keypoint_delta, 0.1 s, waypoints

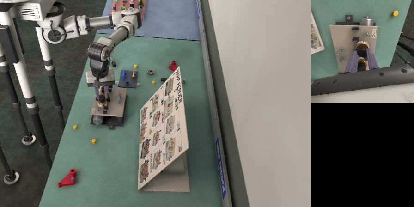R -171 905 978, 1 100 -1, -98 1 -22, 24. Base. Camera 1016, 5 69 72, 100 -7 0

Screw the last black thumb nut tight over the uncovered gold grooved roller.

R499500500496500488504501513 B500501500
